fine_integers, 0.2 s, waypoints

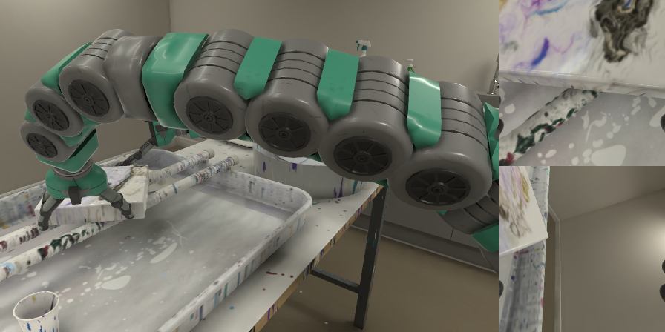R 1016 91 195, 61 78 -13, 27 -5 96, 126, tips 0 -75 146, 12 74 147, -12 74 147. L 829 294 126, 39 -28 -88, -63 -78 -4, 126, tips 0 75 145, 12 -74 147, -12 -74 147. Camera 219 623 489, 54 -75 -38, -81 -59 2
101601,9052,19532,9603,19570,18687,12610,0,-7502,14552,1152,7380,14667,-1151,7380,14667,82931,29367,12646,27486,-9874,7232,12610,0,7513,14545,1152,-7407,14654,-1151,-7407,14654

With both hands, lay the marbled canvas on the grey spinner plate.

101522,10166,18539,9583,19497,18748,12610,0,-7487,14560,1152,7360,14675,-1151,7360,14675,83669,28832,11447,27487,-9862,7276,12610,0,7516,14543,1152,-7410,14652,-1151,-7410,14652
